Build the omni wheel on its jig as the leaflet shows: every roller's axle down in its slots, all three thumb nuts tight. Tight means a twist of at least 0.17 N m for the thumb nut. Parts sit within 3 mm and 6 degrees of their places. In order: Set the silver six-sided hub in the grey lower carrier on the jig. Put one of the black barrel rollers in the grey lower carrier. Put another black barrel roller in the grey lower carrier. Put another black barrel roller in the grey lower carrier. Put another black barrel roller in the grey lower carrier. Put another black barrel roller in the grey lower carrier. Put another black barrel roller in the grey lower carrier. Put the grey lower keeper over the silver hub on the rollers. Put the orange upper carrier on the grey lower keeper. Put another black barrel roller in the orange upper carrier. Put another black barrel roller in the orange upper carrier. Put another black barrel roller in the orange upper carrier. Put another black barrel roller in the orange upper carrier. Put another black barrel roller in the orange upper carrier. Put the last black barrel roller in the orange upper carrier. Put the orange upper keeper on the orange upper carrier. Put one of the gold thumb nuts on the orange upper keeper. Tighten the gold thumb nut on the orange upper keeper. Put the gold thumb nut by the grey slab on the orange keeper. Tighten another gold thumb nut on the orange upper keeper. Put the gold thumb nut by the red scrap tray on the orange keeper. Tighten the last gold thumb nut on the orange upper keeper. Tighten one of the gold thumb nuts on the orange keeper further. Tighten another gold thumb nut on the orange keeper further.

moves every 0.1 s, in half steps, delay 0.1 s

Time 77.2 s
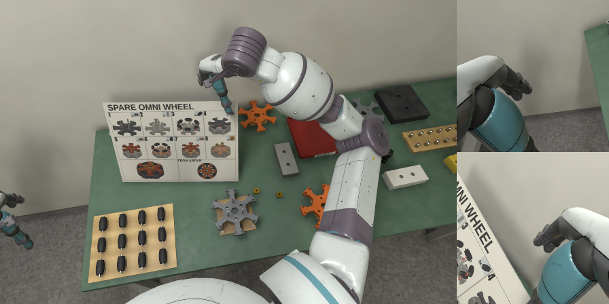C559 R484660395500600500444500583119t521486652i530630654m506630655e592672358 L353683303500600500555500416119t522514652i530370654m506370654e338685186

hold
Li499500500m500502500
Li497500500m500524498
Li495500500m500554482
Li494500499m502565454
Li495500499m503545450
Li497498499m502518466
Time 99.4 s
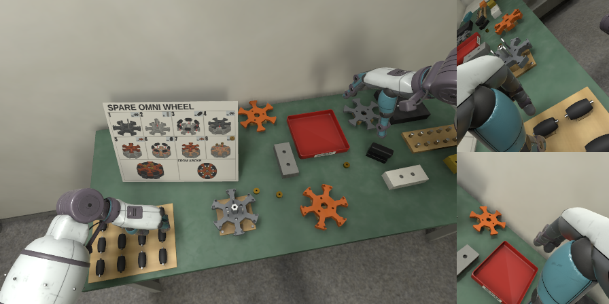C559 R586648366500600500463500593119t521486652i530630654m506630655e685655305 L438711304500600500402500483020t521470653i523414655m509445593e397657194

hold
hold
hold
L509522505500502500500
L515542508t501499500i500501500
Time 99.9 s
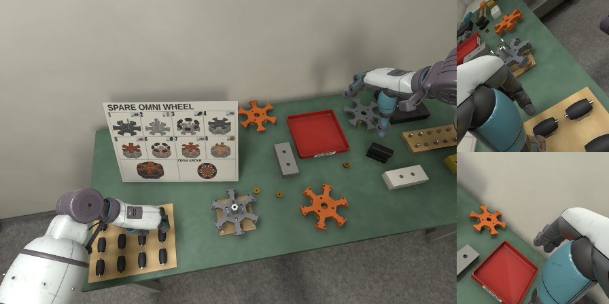C559 R586648366500600500463500593119t521486652i530630654m506630655e686655305 L438711304500600500402500483020t521470653i523414655m509445593e397656194

L513552506500502498500t500496500i500505500
L505544503e503512504
L502526502i500505500
Lt500497500i500505500
Li500505500
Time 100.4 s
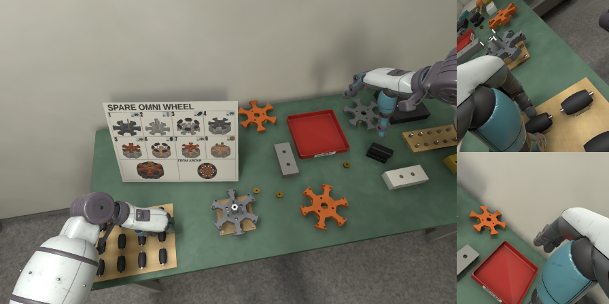C559 R586648366500600500463500593119t521486652i530630654m506630655e685655305 L440721305501600500401501484012t521466653i523420655m509445593e398660196

Lt500497500i500505500
Lt500497500i501505500
Lt500501500i500501499
Lt501497499i501505498m500500499
Lt501492498i501509497m500501496
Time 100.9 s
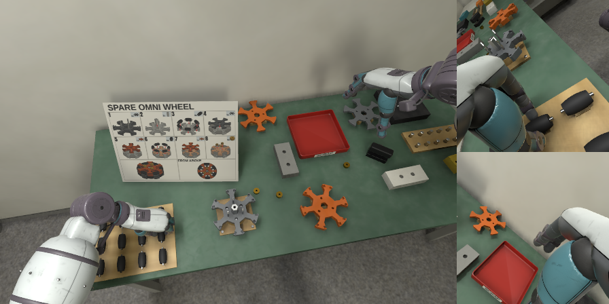C559 R586648366500600500463500593119t521486652i530630654m506630655e686655305 L440721306501600500401501484010t521465653i524424655m509445593e398660196

Lt501488497i502511497
Lm500500496
L500496500m500500496
L500474500500496500500m500500496
L502446502500490498500m500500496
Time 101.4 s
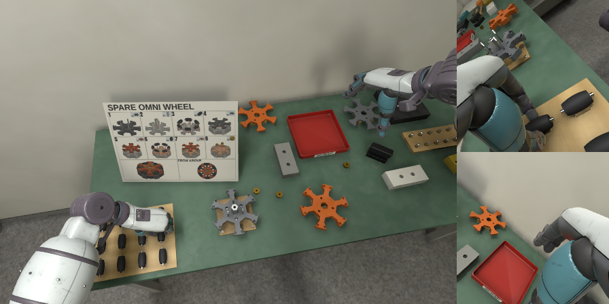C559 R586648366500600500463500593119t521486652i530630654m506630655e686655305 L440721306501600500401501483007t521463653i524425654m509446587e398660196

L509412505497482496500m500500496e495470493
L518394509495472495500e493460493
L531402520493458493500m500500496
L543432528490444489500
L548460535490438489500
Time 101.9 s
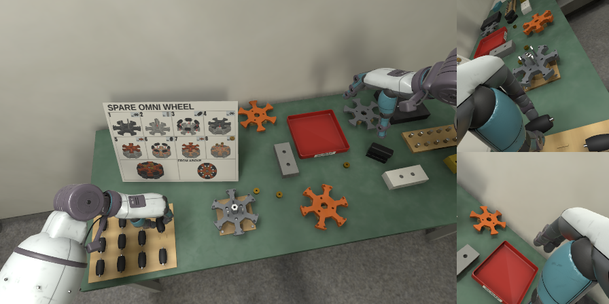C559 R586648366500600500463500593119t521486652i530630654m506630655e685656305 L445698309505600496409503458007t521463653i524425654m509446581e396653194

L550480535488436490500m500498498
L552492535488436490500e501488506
L552498537487436492500e502484512
L554502536485438492500e503484522
L554504536483438492500e504486528
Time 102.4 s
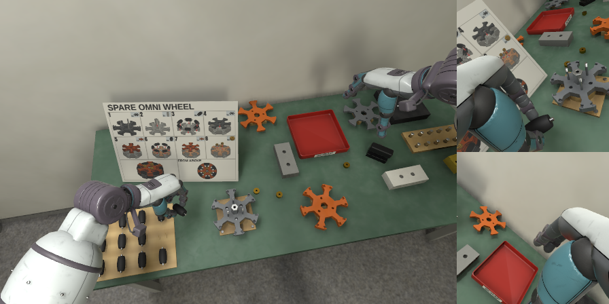C559 R586648366500600500463500593119t521486652i530630654m506630655e685655305 L459694318517598489448500414008t521463653i524425654m509444578e396649196

L552504537483438494500e508484539
L552502537481438497500e512480551
L554504534477438497500t503489498
L554506536475438498500
L552514537476440500500
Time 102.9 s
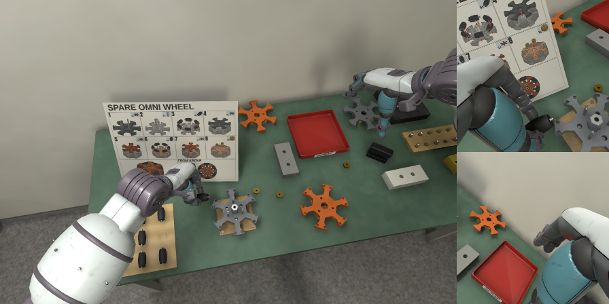C559 R586648366500600500463500593119t521486652i530630654m506630655e685655305 L475694328531594483507480402008t522463653i524425654m509444578e400644212

L550528535474442502500e533486584
L543546532474446502500e537494583
L536560527476452502500e538506575
L525564517480464501500e528518552
L513552508488478502500e519514534
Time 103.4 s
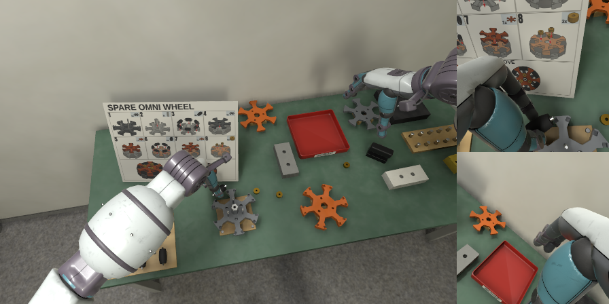C559 R586648366500600500463500593119t521486652i530630654m506630655e685655305 L485704335539590479546461420008t522463653i524425654m509444578e408643229

L505530503
hold
L500500498500500502500
hold
L500502500
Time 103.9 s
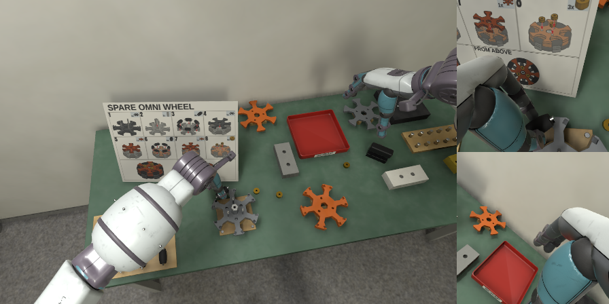C559 R586648366500600500463500593119t521486652i530630654m506630655e685655305 L486709335539589478552459425008t522463653i524425654m509444578e410645233

L500504498
L499506496498498500500
L497506494
L497508494498498502500
L497508496
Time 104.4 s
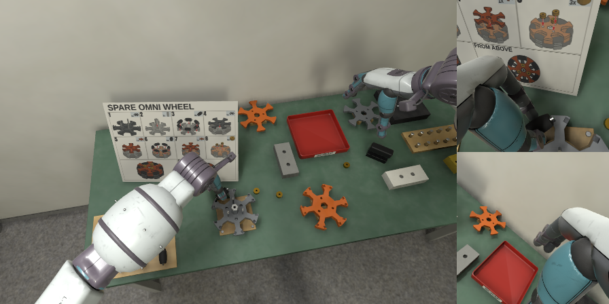C559 R586648366500600500463500593119t521486652i530630654m506630655e685655305 L486711334539589478553458426008t522463653i524425654m509444578e410646233

L500508498
L500508500
L500508500
L500508498
L498506498
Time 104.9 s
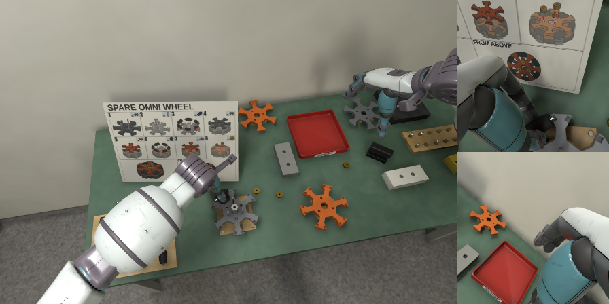C559 R586648366500600500463500593119t521486652i530630654m506630655e685655305 L486713334539590478554459426008t522463653i524425654m509444578e410646233

L498504498
L500502500498500502500
L502502502493500507500
L505504503488500514500
L505504503485500519500
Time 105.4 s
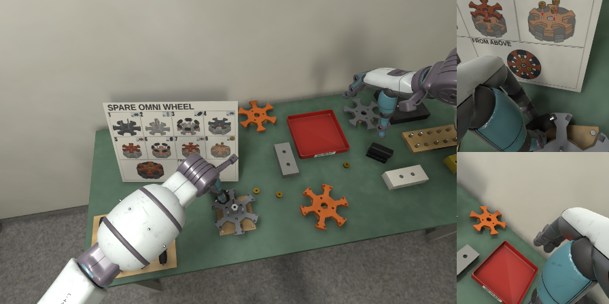C559 R586648366500600500463500593119t521486652i530630654m506630655e685655305 L486714334536590475555458428008t523463653i524425654m509444578e411646234

L505504503486500516500t501489497i501509498
L505504503492500511500
L502506502
L500508500
hold
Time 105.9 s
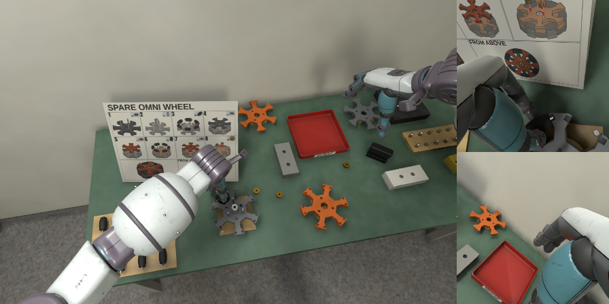C559 R586648366500600500463500593119t521486652i530630654m506630655e685655305 L486716334527591468559458431008t522462653i524425655m509444578e416644242

L500504500
hold
hold
hold
Lt501492498i501508498
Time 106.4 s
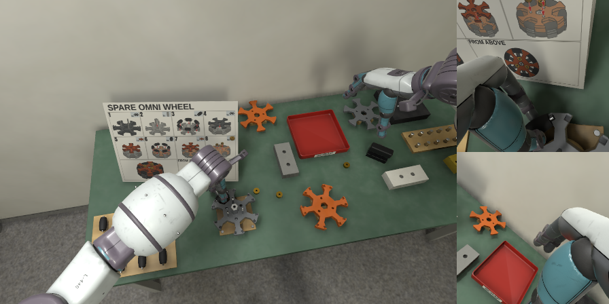C559 R586648366500600500463500593119t521486652i530630654m506630655e685655305 L486716334526591468559458431008t522462653i524425655m509444578e416644242

L500502500t500497499i500503499
Lt500501500i500499500
hold
Li500499500
Lt500501500i500499500
Lt500503500i499497500
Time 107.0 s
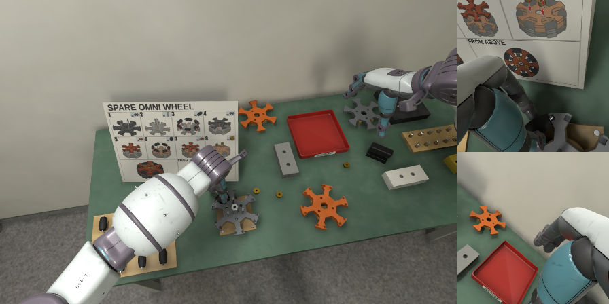C559 R586648366500600500463500593119t521486652i530630654m506630655e685655305 L486716334526591468559458431011t522465653i524423655m509444578e416644242

L500500500i499496500
Li500498500
E502500
Lt500502500 E518499
Lt501502500 E548498
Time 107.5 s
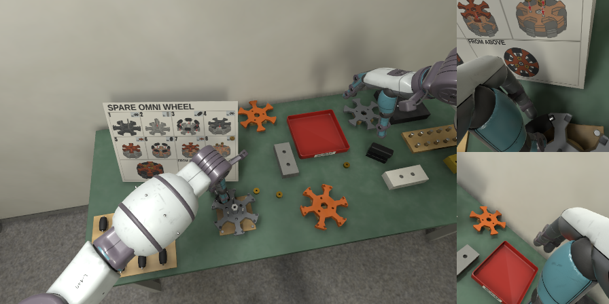C559 R586648366500600500463500593119t521486652i530630654m506630655e685655305 L486716334526591468559458431014t522467653i524420655m509444578e416644242

Li500499500m500501503 E582496
Lt500499500i500498500m500502508 E609495
Lt499498500i499498500m500502509 E619495
Lt499498500m500501508 E611496
Lm500500506 E584497
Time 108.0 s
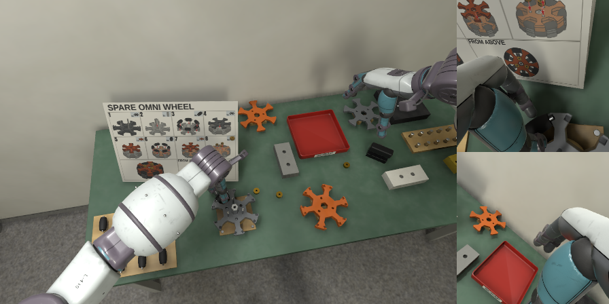C559 R586648366500600500463500593119t521486652i530630654m506630655e685655305 L486716334526591468559458431014t522467653i523418655m509446587e416644242

Lm500500503
Lm500499503
hold
hold
hold
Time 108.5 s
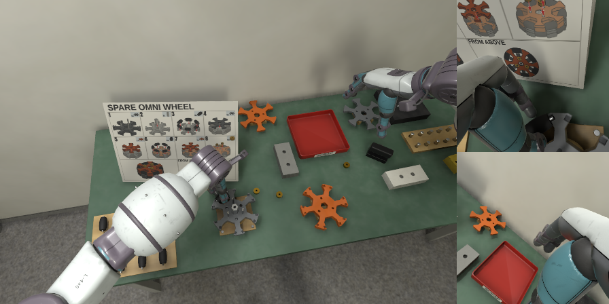C559 R586648366500600500463500593119t521486652i530630654m506630655e685655305 L486716334526591468559458431014t522466653i523418655m509445593e416644242

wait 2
L494476506501502498500e500482500
L486450510501506498500t500501500i500498499
L475422506509520496500t500504500i500496499
L468416494517536492500
L459428486522550490500e453488424
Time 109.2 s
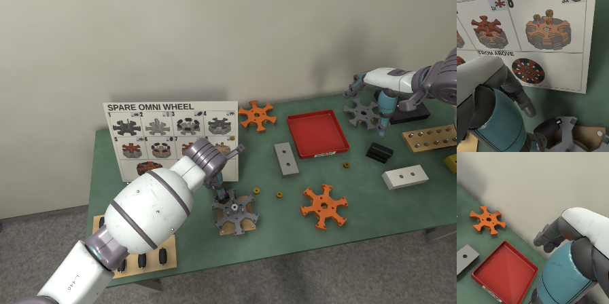C559 R586648366500600500463500593119t521486652i530630654m506630655e686655305 L484707336525591468554459426017t522468653i523416654m509445593e414640240

L451454484524556491500e455500420
L445476482524560491500e457514414
L445488482522560490500e462520417
L444498480521562492500e467526423
L443500481521562492500e477528439
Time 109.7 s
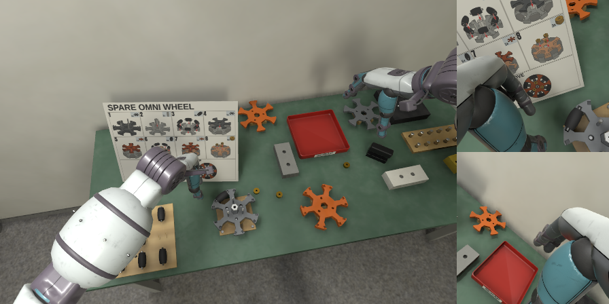C559 R586648366500600500463500593119t521486652i530630654m506630655e686656305 L469695332518596477501477403020t521470653i523414654m509445593e402642216

L443500481520562494500e481526443
L443502481519562495500e487526457
L445504482518562497500e491524469
L445502482515562498500
L445504482514562500500
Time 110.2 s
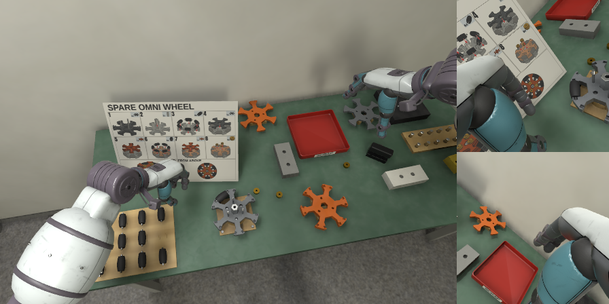C559 R586648366500600500463500593119t521486652i530630654m506630655e685656305 L454695327510599488446495416020t521470653i523414654m509445593e399648206

L445508482513564501500
L445518482512564503500
L448528482511564505500e507516519
L454548483509560505500e509514524
L462560488509554505500
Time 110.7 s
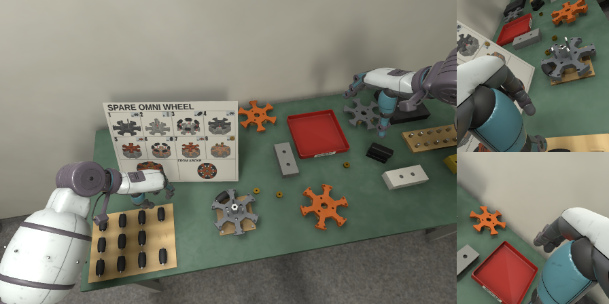C559 R586648366500600500463500593119t521486652i530630654m506630655e685655305 L441698323504600496411502454020t521470653i523414654m509445593e399653207

L476564492504538505500
L486552496500522504500
L495530497498510503500
L501510498499504502500
hold
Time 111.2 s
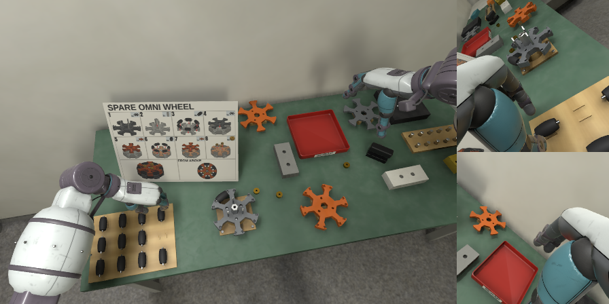C559 R586648366500600500463500593119t521486652i530630654m506630655e685655305 L435711321501600500401501483020t521470653i523414654m509445593e401658211

L500500500
hold
hold
L508524503
L513544506t500498500
L511552505t500495500i500503500
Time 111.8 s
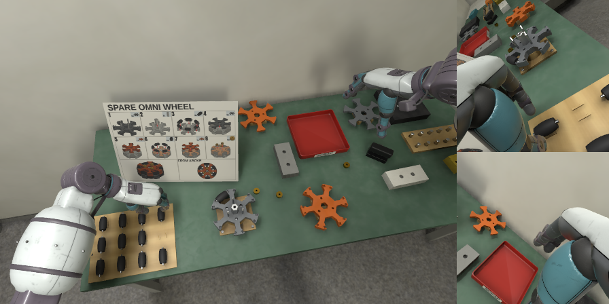C559 R586648366500600500463500593119t521486652i530630654m506630655e685655305 L435713321500600500401500483020t521470653i523414654m509445593e401659211

L505544503502500501500e502510501
L502528501t500496500
Lt500497500i500503500
Lt500497500
Lt499497500
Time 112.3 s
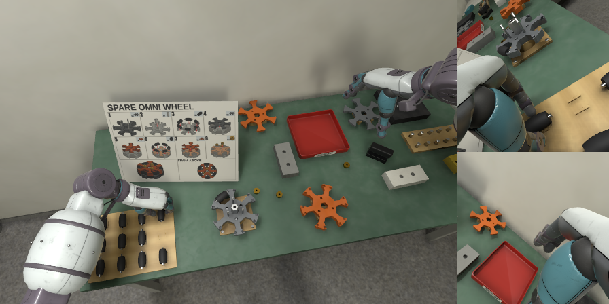C559 R586648366500600500463500593119t521486652i530630654m506630655e685655305 L437722322500600500401500483013t522464653i523417654m509445593e402662212

Lt499497500i500503500
Lt500497500
Lt500499500
Lt500498499
Lt501493498i501506498m500500496
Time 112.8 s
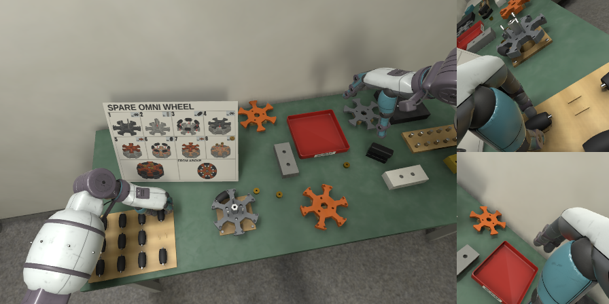C559 R586648366500600500463500593119t521486652i530630654m506630655e685656305 L437722322500600500401500483009t521462653i523420655m509445593e402662212

Lt501489497i501510497
L500496500m500500496
L501476498m500500496
L506450499499500497500m500500496
L507420500m500500496
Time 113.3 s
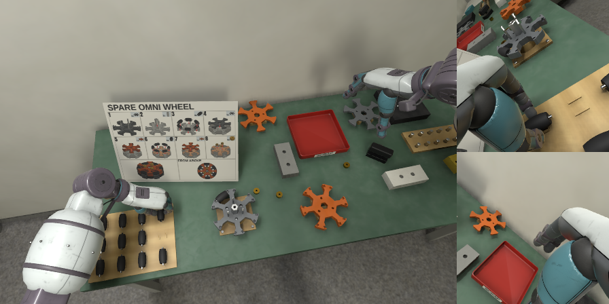C559 R586648366500600500463500593119t521486652i530630654m506630655e685656305 L437720322500600500401500483007t521460653i523421654m509445587e402661212

L515402498499500494500i501509498m500500496e496466502
L540398496498498485500e497470505
L567414494494498475500m500500496e500484507
L593450494492498467500e504512505
L610484493494496461500e506530506
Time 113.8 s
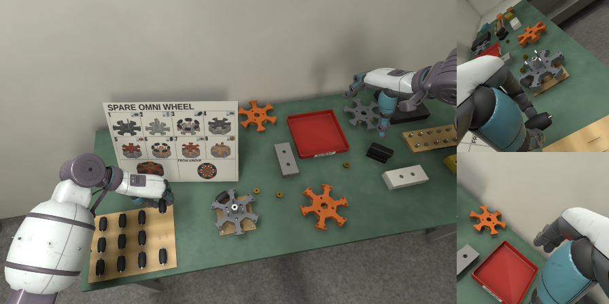C559 R586648366500600500463500593119t521486652i530630654m506630655e685656305 L446696321511599499402510482007t521460653i523421654m509445581e401655212

L617512490492496460500m500499499
L614528491492498460500
L591554493493498465500
L563574494495498474500e512558496
L535570496496498483500e509542496
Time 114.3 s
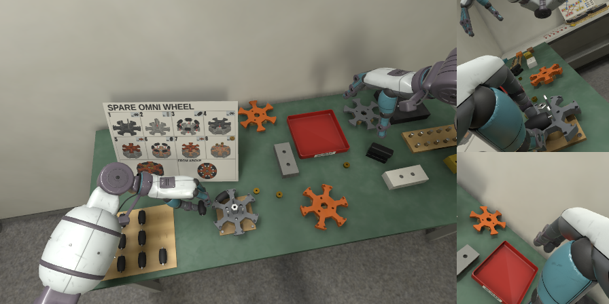C559 R586648366500600500463500593119t521486652i530630654m506630655e685655305 L477701319544590492412541478007t521460653i523421654m509444579e404669213

L517552499498498492500e507528497
L506530499
L501510498501500498500
hold
hold
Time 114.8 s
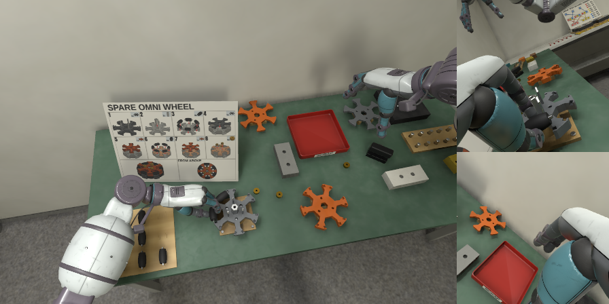C559 R586648366500600500463500593119t521486652i530630654m506630655e685655305 L480710318549587492414546477007t521460653i523421654m509444579e405673213

L500502500
L502504504500498500500
L504504505499496502500
L504506505497496501500
L504506505497496501500
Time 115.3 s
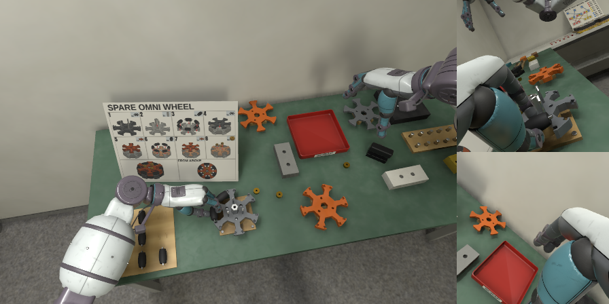C559 R586648366500600500463500593119t521486652i530630654m506630655e685655305 L481711319549587493415545475007t521460653i523421654m509444579e405673213

L502508504500496500500
L502508501
L500508500
L500506500
L499506502
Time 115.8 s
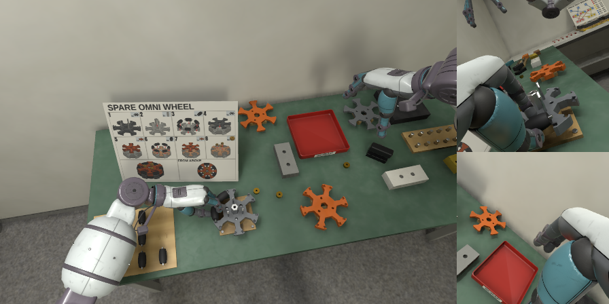C559 R586648366500600500463500593119t521486652i530630654m506630655e685655305 L481713320549587493415545473007t521460653i523421654m509444579e405674212

L499506502
L501504503
L500504500502500501500
L501504498511500502500
L500502496520500503500
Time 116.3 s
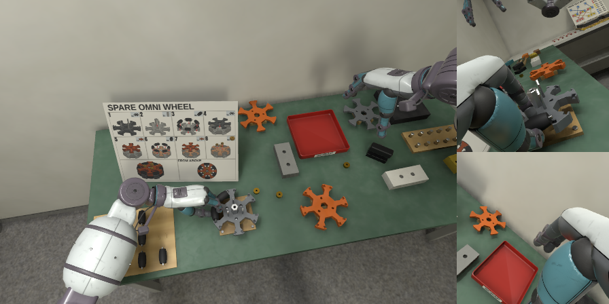C559 R586648366500600500463500593119t521486652i530630654m506630655e685655305 L481714320548587494415545474007t521460653i523421654m509444579e406675213

L500502493521500504500
L500504496521500504500e491498476
L500506496
L501506498
L500506500500500500500
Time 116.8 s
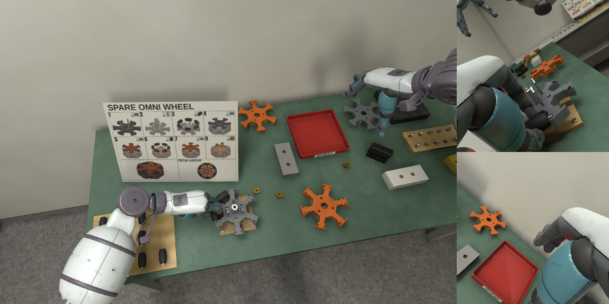C559 R586648366500600500463500593119t521486652i530630654m506630655e685655305 L481715319546588508414547481007t521460653i523421654m509444579e404675207

L500506500t502490498
hold
L501504498
hold
hold
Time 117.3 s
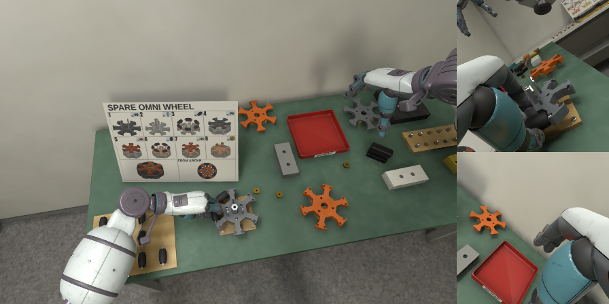C559 R586648366500600500463500593119t521486652i530630654m506630655e685655305 L481716319546588508414547481007t521460653i523421654m509444579e404676207

hold
L502502501t502493498i501507498
L502500501t500498499i500502499
Lt500501500i500499500
hold
Lt500501500i500499500
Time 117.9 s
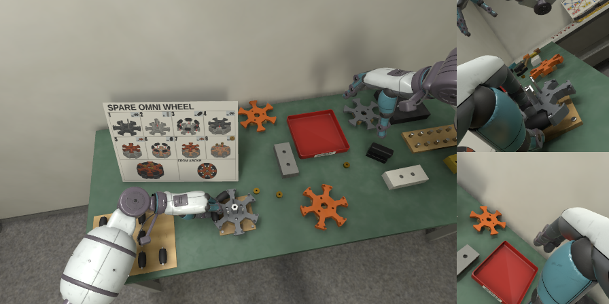C559 R586648366500600500463500593119t521486652i530630654m506630655e685655305 L481716319546588508414547481008t521461653i523420654m509444579e404676207

Li500499500
Lt500501500i500499500
hold
hold
L489480498i500501500
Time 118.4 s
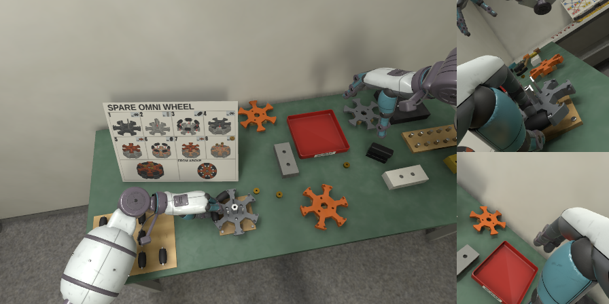C559 R586648366500600500463500593119t521486652i530630654m506630655e685655305 L482716319546588508414547481011t521462653i523419654m509444579e404676207

L480454495t500502500i500501500
L473424486500500504500t500507500i499497500m500501504e484458488
L470410477500502512500i499495500m500500507e480442483
L448420458496502521500t501505500m500500507e476436466
L427446439495502527500m499500507e475440449
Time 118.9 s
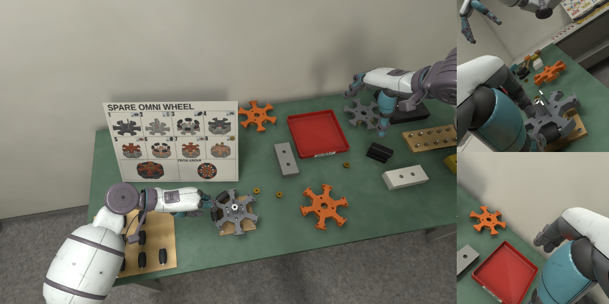C559 R586648366500600500463500593119t521486652i530630654m506630655e685655305 L476702317543590508412543481017t521468653i523416654m509445583e401668204

L412472426494502532500m499500503e476448436
L406492423493504534500m500500503e481458432
L407510421493504534500m500500503e486466432
L413524427494504532500e489472434
L432550443495502527500m500500502e494488449
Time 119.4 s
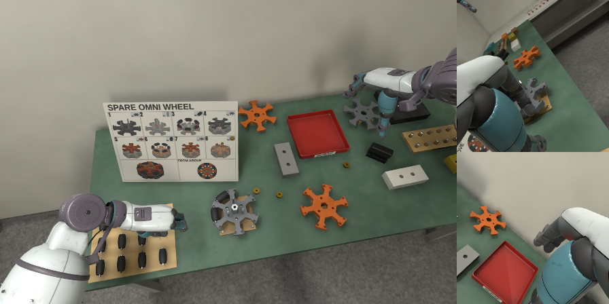C559 R586648366500600500463500593119t521486652i530630654m506630655e686655305 L453696298516599504403517482020t522470653i522414654m509445590e396655187

L452570461495502520500m500501502e497500470
L473570479494502513500
L488550493m500500501
L497526498
L499508497501500503500
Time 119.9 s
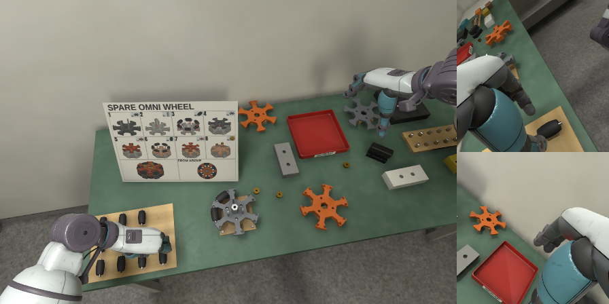C559 R586648366500600500463500593119t521486652i530630654m506630655e685656305 L441711288501600500401501483020t522470653i522414654m509446593e395655179

L501500498
hold
L502504501
L508522503
L514540504t500499500
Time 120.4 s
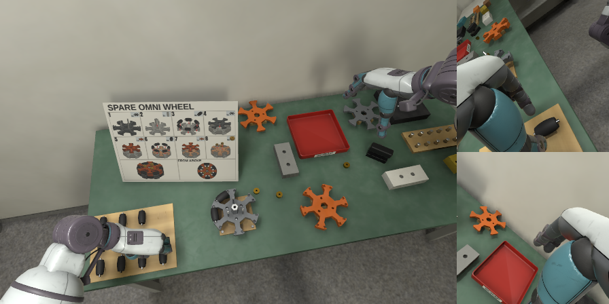C559 R586648366500600500463500593119t521486652i530630654m506630655e685656305 L441712288500600500401500483020t522470653i522414654m509446593e395656179

L511548502t500496500i501503500
L504542500
L501526498t500496500i500503500
Lt500497500i500503500
Lt500497500i500503500
